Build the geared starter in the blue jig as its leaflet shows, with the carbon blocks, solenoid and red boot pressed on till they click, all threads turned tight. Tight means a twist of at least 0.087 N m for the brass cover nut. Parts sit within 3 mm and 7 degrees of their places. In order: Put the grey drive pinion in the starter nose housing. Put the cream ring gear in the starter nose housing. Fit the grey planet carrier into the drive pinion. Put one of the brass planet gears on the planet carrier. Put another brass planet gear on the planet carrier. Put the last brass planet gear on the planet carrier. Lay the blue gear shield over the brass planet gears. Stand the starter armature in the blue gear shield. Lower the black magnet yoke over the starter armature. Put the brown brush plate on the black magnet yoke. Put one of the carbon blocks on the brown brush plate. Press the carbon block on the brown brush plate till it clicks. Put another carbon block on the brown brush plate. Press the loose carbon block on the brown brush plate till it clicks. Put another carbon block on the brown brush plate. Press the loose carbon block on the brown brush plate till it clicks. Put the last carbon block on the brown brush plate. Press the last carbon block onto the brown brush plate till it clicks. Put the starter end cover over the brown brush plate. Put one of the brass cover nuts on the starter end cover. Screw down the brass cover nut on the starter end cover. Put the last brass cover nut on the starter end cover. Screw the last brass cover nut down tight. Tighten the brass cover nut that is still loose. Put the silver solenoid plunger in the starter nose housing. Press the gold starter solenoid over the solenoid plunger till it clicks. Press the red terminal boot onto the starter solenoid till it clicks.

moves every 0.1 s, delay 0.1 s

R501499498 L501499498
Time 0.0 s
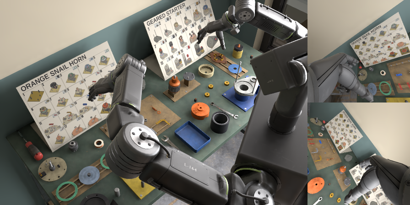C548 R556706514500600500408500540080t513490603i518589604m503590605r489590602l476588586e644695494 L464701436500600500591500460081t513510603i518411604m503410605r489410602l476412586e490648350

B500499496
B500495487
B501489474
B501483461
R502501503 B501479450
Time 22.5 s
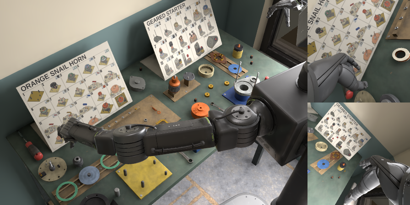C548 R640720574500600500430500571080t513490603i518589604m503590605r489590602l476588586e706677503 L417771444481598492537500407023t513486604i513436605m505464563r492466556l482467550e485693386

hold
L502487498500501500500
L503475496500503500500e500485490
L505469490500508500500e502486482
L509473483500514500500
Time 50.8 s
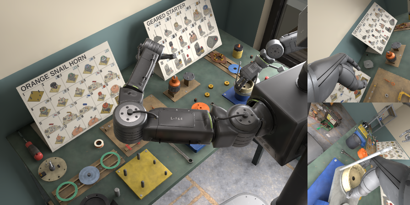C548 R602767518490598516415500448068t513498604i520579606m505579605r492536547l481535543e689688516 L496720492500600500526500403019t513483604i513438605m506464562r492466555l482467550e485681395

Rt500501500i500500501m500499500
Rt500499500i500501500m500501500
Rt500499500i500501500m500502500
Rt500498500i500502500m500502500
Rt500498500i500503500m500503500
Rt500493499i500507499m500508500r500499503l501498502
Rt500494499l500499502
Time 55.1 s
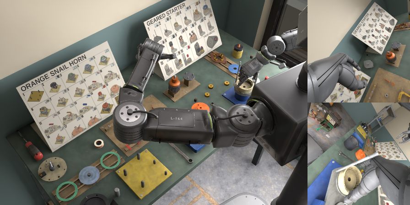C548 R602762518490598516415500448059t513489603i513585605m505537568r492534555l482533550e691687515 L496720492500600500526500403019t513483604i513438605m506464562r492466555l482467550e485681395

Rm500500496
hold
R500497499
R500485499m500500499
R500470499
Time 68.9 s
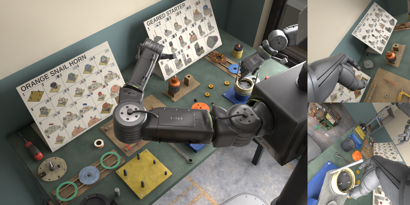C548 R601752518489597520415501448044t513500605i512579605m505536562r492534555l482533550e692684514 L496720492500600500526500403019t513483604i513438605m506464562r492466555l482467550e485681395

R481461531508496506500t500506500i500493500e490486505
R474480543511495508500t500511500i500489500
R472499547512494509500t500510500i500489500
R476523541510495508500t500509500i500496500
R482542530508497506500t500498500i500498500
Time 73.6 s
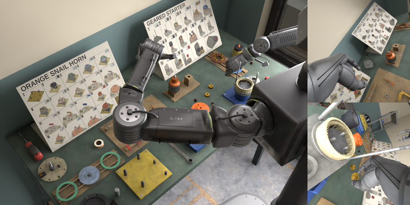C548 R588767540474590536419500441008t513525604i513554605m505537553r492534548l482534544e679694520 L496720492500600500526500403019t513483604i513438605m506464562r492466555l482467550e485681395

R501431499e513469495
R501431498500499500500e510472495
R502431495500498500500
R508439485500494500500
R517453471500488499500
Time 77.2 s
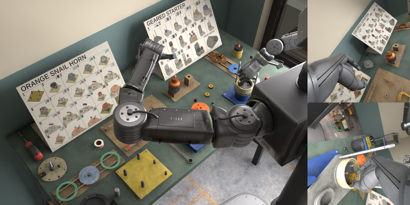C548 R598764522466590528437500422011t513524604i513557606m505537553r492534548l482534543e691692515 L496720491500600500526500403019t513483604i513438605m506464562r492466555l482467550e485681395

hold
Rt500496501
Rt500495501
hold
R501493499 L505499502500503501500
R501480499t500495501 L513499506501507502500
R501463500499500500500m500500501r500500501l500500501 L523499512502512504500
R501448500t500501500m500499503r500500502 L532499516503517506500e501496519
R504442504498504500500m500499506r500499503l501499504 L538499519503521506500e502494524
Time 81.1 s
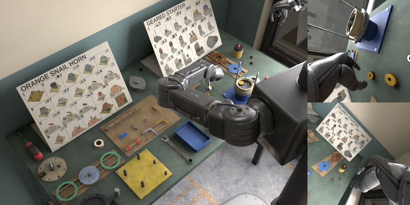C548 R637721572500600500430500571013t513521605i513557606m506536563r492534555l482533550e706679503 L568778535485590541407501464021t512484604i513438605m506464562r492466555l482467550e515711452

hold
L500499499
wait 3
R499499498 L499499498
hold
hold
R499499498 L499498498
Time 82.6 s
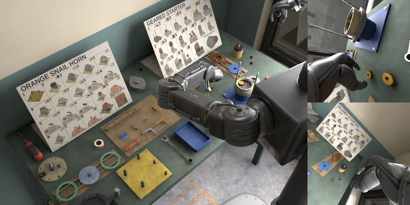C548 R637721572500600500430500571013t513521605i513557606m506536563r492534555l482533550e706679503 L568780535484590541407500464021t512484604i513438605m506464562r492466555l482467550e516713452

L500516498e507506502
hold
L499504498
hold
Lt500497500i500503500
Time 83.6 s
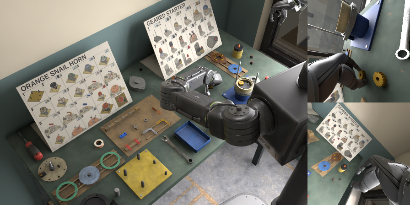C548 R637721572500600500430500571013t513521605i513557606m506536563r492534555l482533550e706679503 L568785535484590541407500464013t513479604i513443605m506464562r492466555l482467550e517714452

Lt500496500i500506500
Lt500498499i500504499
Lt501492498i502509497m500500498r500500499l500500499
Lt501486496i502514495m500500497r500500497l501500498
Lt501485495
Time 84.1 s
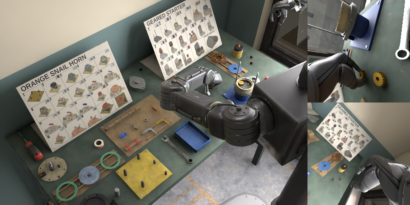C548 R637721572500600500430500571013t513521605i513557606m506536563r492534555l482533550e706679503 L567785535484590541407500464009t513477604i513447605m506464561r492466554l482467549e517714452

Lt501484495i502513495m500500497l501500498
Lt502487497i502511497m500500497r500500498l501500498
Lt501492498i501507498r500500498
Lt502494499i501506499m500500497r500500498l500500498
Lr500500498l500500498
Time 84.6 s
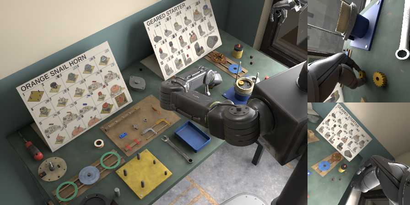C548 R637721572500600500430500571013t513521605i513557606m506536563r492534555l482533550e706679503 L568785535484590541407500464009t512476604i513446605m506464557r492466551l483467546e517714452

hold
L500492499t501493498m500499499r499499499l500499499
L500480499
L500463499
L500449498
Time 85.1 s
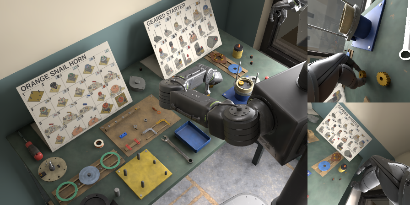C548 R637721572500600500430500571013t513521605i513557606m506536563r492534555l482533550e706679503 L568780535484590541407500464010t513477604i513446606m506463555r491466549l482466545e515711452

L500439498i501507498r500499499l500499499
L500435498t500491498i501509497e486463500
L504435496500502499500t500489498i501510497m500500499
L510438491500506499500t501488497i502511497r500499499
L519449485500512499500t502486496i502512496l500500499
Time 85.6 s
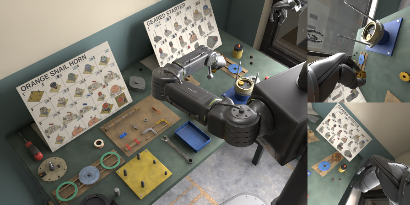C548 R637721572500600500430500571013t513521605i513557606m506536563r492534555l482533550e706680503 L568756534485590542406500465009t512477604i513447605m506463554r491465548l482465544e510700452

L527467479500517500500t502485495i502514495m500500499r500499499
L532483475500521500500
L534494474499523499500
L535498474499523499500r500500499e508507506
L535499473500523499500e509507507
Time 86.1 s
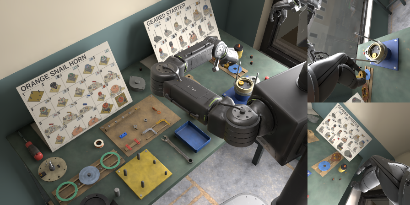C548 R637721572500600500430500571013t513521605i513557606m506536563r492534555l482533550e706680503 L582745525498590544400500495009t512476604i513447605m506463553r492464547l482465543e510695452

L536501473500523499500e511508508
L535504473500523499500
L532515476500521499500
L525532481500517499500t502490497i501509497l500499500
L517542486500512499500t502494499i501505499
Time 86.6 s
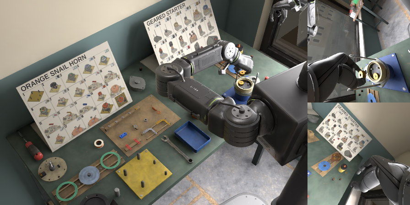C548 R637721572500600500430500571013t513521605i513557606m506536563r492534555l482533550e706680503 L597750515513590543403501526009t512476604i513447605m506463553r492464547l482465543e515701455

L509541492m499500501r500500501l500500501
L504530495
L501516497l501501501
L500506498m500500501
hold
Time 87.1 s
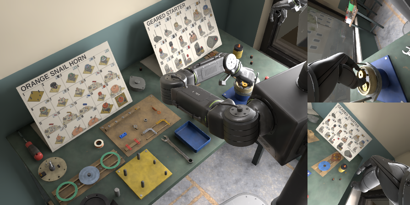C548 R637721572500600500430500571013t513521605i513557606m506536563r492534555l482533550e706680503 L599762513516590542405502531010t513477604i513446606m505463554r492464548l482465544e518709455

hold
Lr500501501
hold
L499501499501501500500
L499502499
L500505499e502500501
L500506499
L500505499
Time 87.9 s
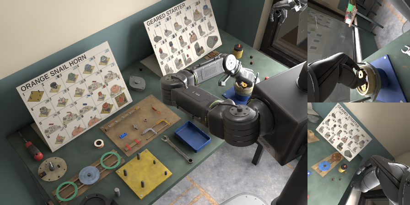C548 R637721572500600500430500571013t513521605i513557606m506536563r492534555l482533550e706680503 L599763513516589542405502532010t513476604i513446606m505463554r492465549l482466544e518710455

hold
hold
hold
Lt500495499i500505499
Lt500498500i500502500
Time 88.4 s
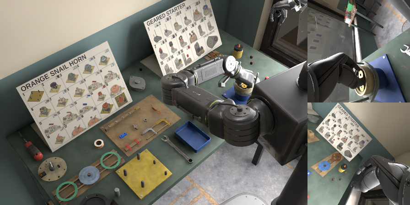C548 R637721572500600500430500571013t513521605i513557606m506536563r492534555l482533550e706679503 L599764514516589542405502532010t513477604i513446606m505463554r492465549l482466544e518710455

Lt500501500i500499500
Lt500501500i500499500
Lt500502500i500498500
Lt500502500i500498500
Lt500501500i500497500m500500502r500501502l500500501
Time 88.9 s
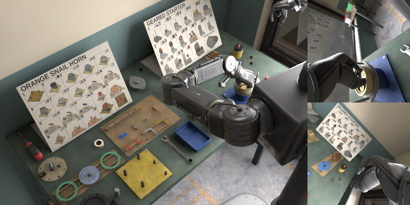C548 R637721572500600500430500571013t513521605i513557606m506536563r492534555l482533550e706679503 L600764514516589542405502532013t513479605i513443606m505463555r492465549l482466544e518710455

hold
Lr500501502
Lm500500502r500500502l500500501
Ll500500501
Ll500500501
Lm500500501l500500501
Lt500501500
hold
Ll500501501
hold
R497498496501498500500 L499492498
R492498492502493500500 L499479498l501500500
R485499487503488501500 L499462498i500501500m500500501r500500501l501500501
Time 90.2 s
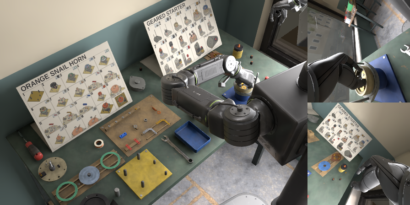C548 R636721572500600501429499570013t513521605i513557606m506536563r492534555l482533550e706679503 L599763513516589542405502532014t513479604i513441606m505463558r492466552l482467547e518709455

R479499482504483501500 L498447498500499500500m500500502r500500502
R476499480505479502500i500501500 L491441496499495499500e486466499
R474499478505477502500 L479445493498490498500m500500502r500500502l500500501
R474499478505477502500t500499500 L467458491497484497500m500500502l500500501
R473499478505477502500e494496505 L460473489496480496500l500500501
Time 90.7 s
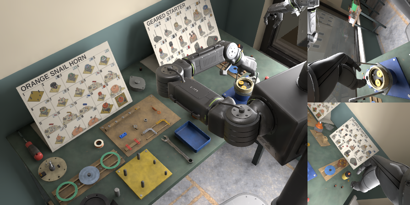C548 R627721565497600507413494548014t513521605i513558606m506536563r492534555l482533550e706680504 L595742512514590542403503525014t513479604i513442606m505463560r492466554l482467548e510696452

R473499479506477502500i500501500 L456484488495478496500l500500501
R474499479506477503500 L455490487495477496500m500500501
R475500478505477503500 L455492487495477496500e472489465
R475500478505477502500 L456493487495477496500e474488464
R474499479505477502500t500499500i500501500 L456493488495478496500
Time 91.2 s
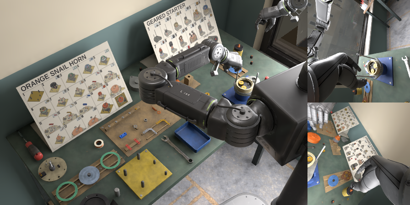C548 R616721556491599513402489515015t513520605i513559606m506536563r492534555l482533550e703679506 L576735507505592540401509492014t513479604i513442606m505463562r492466555l482467549e497690437

R473499479505477502500 L455492488495478496500
R474499479505478502500 L454493488495477496500
R474499479505477502500 L455492488495477496500
R474499478505477502500t500499500i500501500 L455492488495477496500
R474499478505477503500 L455492488495477496500
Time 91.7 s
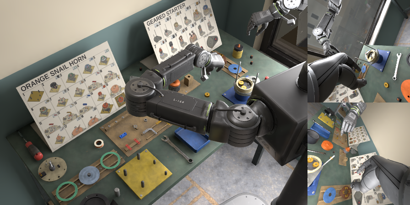C548 R605720548483597516403486481016t513519605i513560606m506536563r492534555l482533550e697679511 L557732503499594534410514459014t513479604i513442606m505463562r492466555l482467549e489688421

R475500479505477503500t500499500 L455493487495477496500e490493465
R475500479506477503500 L455493488495477496500e492491466
R475500480506478502500t500499500i500501500 L455492488495477496500e494492468
R474500479505478502500e476497513 L455492488495477497500
R474499480505477502500t500499500 L455492488496477497500
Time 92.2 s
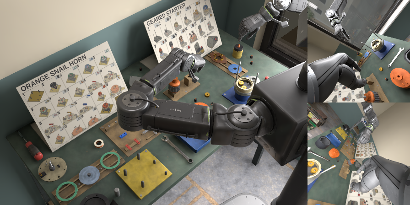C548 R594721540474595517415486448018t513518605i513561606m506536563r492534555l482533550e689679516 L537729497495597525430515430014t513479604i513442606m505463562r492466555l482467549e485685405

R474499480505477502500t500499500 L455492488496477497500
R475499480506477502500t500499500i500501500 L455492488495477496500
R475500479506477502500t500499500 L455492488495477496500
R475500479505477502500t500499500 L455492488495477496500
R475500480505477502500t500499500 L455492488495477497500
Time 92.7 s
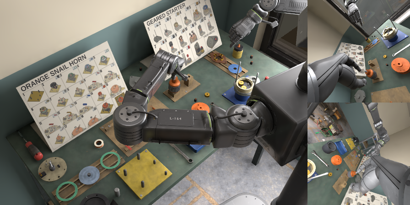C548 R583720532467593515436489424019t513517605i513562606m506536563r492534555l482533550e680679520 L520727493494598518456513411014t513479604i513442606m505463562r492466555l482467549e485684395

R475500480505477502500t500499500i500501500 L455492489495478497500
R475499480506478503500t500499500e467498508 L455492489495477496500
R475500480505478502500 L455492489496477496500
R475501480506478502500 L455492488496477496500
R477511481505479502500 L456492488495477497500
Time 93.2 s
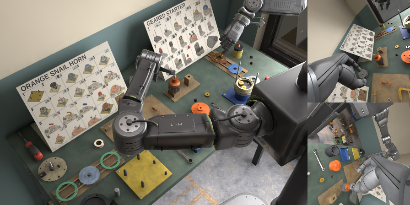C548 R571721523460591509468495405021t512516604i513563606m506536563r492534555l482533550e663679524 L498723487496600508492508401014t513479604i513442606m505463562r492466555l482467549e485684386

R479528483505481502500 L456492488495478497500
R485545488503486502500e474522503 L461493490496480497500e501493498
R492558493502491501500e482527501 L468494492497483498500e500496500
R498563496e489530500 L479495494497488499500e500495500
R501566498e492532499 Le499498502
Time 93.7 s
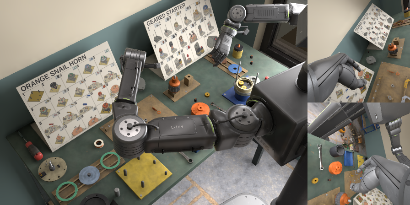C548 R563734517457590504489499401021t512516604i513563606m506536563r492534555l482533550e654686525 L482721483500600502520502402014t513479604i513442606m505463562r492466555l482467549e485682384

R502560499e492529498 L497498498
R502549500
R502533499 L501499500
R502517499
hold
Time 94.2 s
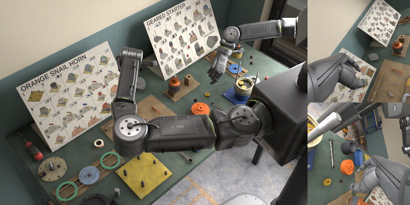C548 R563758517457590504491500400021t512516604i513563606m506536563r492534555l482533550e651698524 L479720482500600500525500403014t513479604i513442606m505463562r492466555l482467549e485682384

hold
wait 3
L502500500
R502500501 L503500500
hold
L502499500
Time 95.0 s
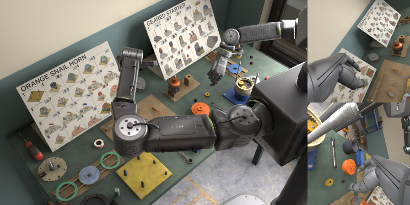C548 R563759517456590504491500400021t512516604i513563606m506536563r492534555l482533550e651698524 L479721482500600500525500403014t513479604i513442606m505463562r492466555l482467549e485682385

hold
hold
B500496505
B502484517
B504468534
B506456547
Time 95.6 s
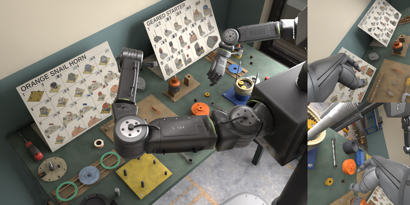C548 R562759517457590503493500400021t512516604i513563606m506536563r492534555l482533550e651698527 L479721480500600500527500404014t513479604i513442606m505463562r492466555l482467549e488682384

B506452551
B506455548
B504465538
R497499496 B502480521
hold
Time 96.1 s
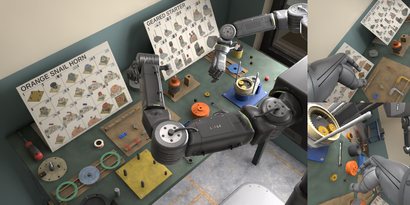C548 R564759523456590495510500400021t512516604i513563606m506536563r492534555l482533550e648698545 L488720473499600499543500410014t513479604i513442606m505463562r492466555l482467549e512682377

hold
hold
hold
hold
hold
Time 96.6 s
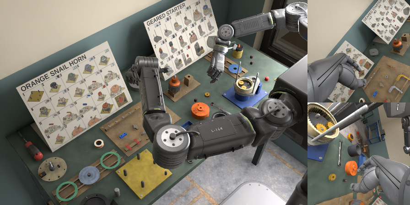C548 R563759522457590495511500401021t512516604i513563606m506536563r492534555l482533550e648698547 L487721471500600500544500410014t513479604i513442606m505463562r492466555l482467549e513682377

hold
hold
R499509498
R498521498
R498536498
